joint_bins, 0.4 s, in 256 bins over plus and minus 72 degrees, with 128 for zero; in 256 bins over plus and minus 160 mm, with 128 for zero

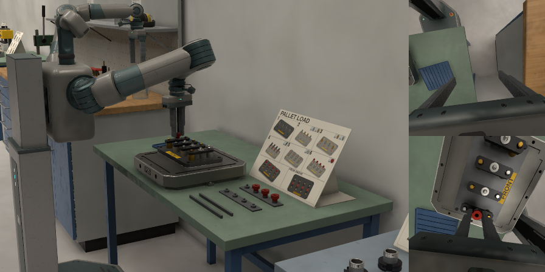R joints 117 34 -114 126 -77 71 163, 474 -137 150, 0 0 -100, -98 -20 0, 29. L joints -22 132 29 89 128 -91 18, 541 469 393, 0 0 -100, 0 100 0, 128. Torso joints 625. Base. Camera -513 -2217 703, 46 86 -24, 88 -47 0

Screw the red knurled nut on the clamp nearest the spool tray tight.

123 130 135 128 126 134 47 87 128 128 128 128 128 128 128 255 128 128 128 128
